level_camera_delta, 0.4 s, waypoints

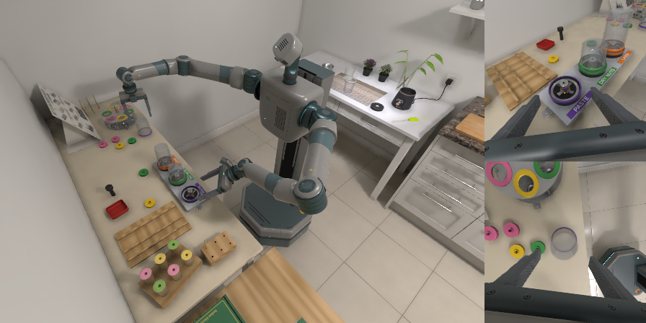R -602 902 1226, 1 100 0, 93 -1 38, 105. L -190 968 744, -82 57 1, 2 0 100, 110. Base. Camera 1048, 0 72 69, 100 0 0

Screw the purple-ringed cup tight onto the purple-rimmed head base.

R489505515501488501500 L500500500 B500500500
